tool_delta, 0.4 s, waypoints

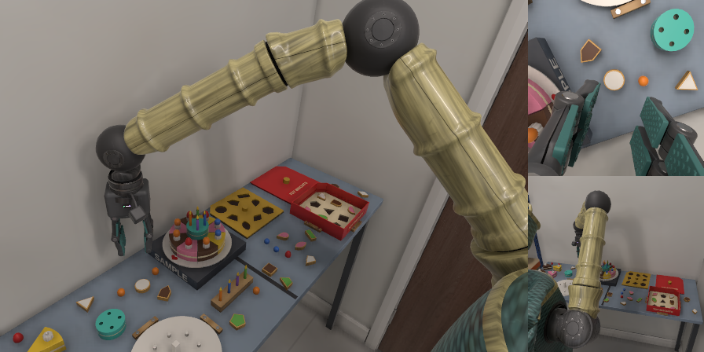R -231 563 579, 1 100 0, -97 1 -25, 42. Base. Camera 714, 5 53 84, 100 -10 0

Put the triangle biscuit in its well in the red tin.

R532618595498499529500 B500500500
